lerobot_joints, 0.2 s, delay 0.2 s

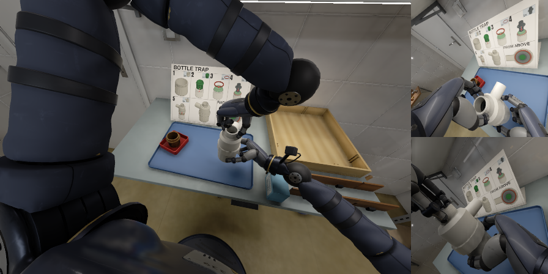R joints 45 33 -66 109 -93 22 -132, 434 103 122, -41 88 -24, 90 43 0, 61, tips 15 8 125, 23 83 125, 6 84 125, -10 42 56, -22 42 50. L joints 138 12 -122 112 112 -93 147, 433 105 232, -2 1 -100, -37 -93 -1, 38, tips 15 -20 125, 24 -73 125, 6 -73 126, -10 -40 66, -21 -39 59. Torso joints 623. Camera 121 37 534, 60 31 -74, 46 -89 0
{"right_j1.pos": 44.5, "right_j2.pos": 33.0, "right_j3.pos": -65.8, "right_j4.pos": 108.9, "right_j5.pos": -93.0, "right_j6.pos": 22.0, "right_j7.pos": -132.3, "right_grip.pos": 63, "right_thumb_x.pos": 14.8, "right_thumb_y.pos": 7.9, "right_thumb_z.pos": 124.6, "right_index_x.pos": 23.3, "right_index_y.pos": 83.4, "right_index_z.pos": 124.9, "right_middle_x.pos": 6.1, "right_middle_y.pos": 83.8, "right_middle_z.pos": 125.4, "right_ring_x.pos": -10.0, "right_ring_y.pos": 42.4, "right_ring_z.pos": 56.0, "right_little_x.pos": -21.7, "right_little_y.pos": 41.7, "right_little_z.pos": 50.4, "left_j1.pos": 138.5, "left_j2.pos": 11.9, "left_j3.pos": -121.7, "left_j4.pos": 111.6, "left_j5.pos": 112.1, "left_j6.pos": -93.4, "left_j7.pos": 146.9, "left_grip.pos": 39, "left_thumb_x.pos": 15.1, "left_thumb_y.pos": -20.0, "left_thumb_z.pos": 124.7, "left_index_x.pos": 24.0, "left_index_y.pos": -72.5, "left_index_z.pos": 125.3, "left_middle_x.pos": 5.8, "left_middle_y.pos": -72.7, "left_middle_z.pos": 126.0, "left_ring_x.pos": -10.2, "left_ring_y.pos": -40.1, "left_ring_z.pos": 66.2, "left_little_x.pos": -21.2, "left_little_y.pos": -39.4, "left_little_z.pos": 59.1, "t1.pos": 623.5}

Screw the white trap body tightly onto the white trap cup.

{"right_j1.pos": 44.6, "right_j2.pos": 32.9, "right_j3.pos": -65.9, "right_j4.pos": 108.9, "right_j5.pos": -93.3, "right_j6.pos": 22.0, "right_j7.pos": -131.9, "right_grip.pos": 48, "right_thumb_x.pos": 18.1, "right_thumb_y.pos": 44.2, "right_thumb_z.pos": 117.6, "right_index_x.pos": 22.3, "right_index_y.pos": 64.8, "right_index_z.pos": 122.9, "right_middle_x.pos": 5.5, "right_middle_y.pos": 67.0, "right_middle_z.pos": 122.3, "right_ring_x.pos": -10.3, "right_ring_y.pos": 41.8, "right_ring_z.pos": 56.4, "right_little_x.pos": -21.3, "right_little_y.pos": 41.8, "right_little_z.pos": 50.3, "left_j1.pos": 139.7, "left_j2.pos": 14.6, "left_j3.pos": -121.1, "left_j4.pos": 116.2, "left_j5.pos": 107.0, "left_j6.pos": -89.6, "left_j7.pos": 139.5, "left_grip.pos": 20, "left_thumb_x.pos": 17.9, "left_thumb_y.pos": -51.2, "left_thumb_z.pos": 115.2, "left_index_x.pos": 21.9, "left_index_y.pos": -57.6, "left_index_z.pos": 122.5, "left_middle_x.pos": 5.8, "left_middle_y.pos": -56.8, "left_middle_z.pos": 120.2, "left_ring_x.pos": -10.2, "left_ring_y.pos": -40.1, "left_ring_z.pos": 63.2, "left_little_x.pos": -21.2, "left_little_y.pos": -39.4, "left_little_z.pos": 57.1, "t1.pos": 623.3}
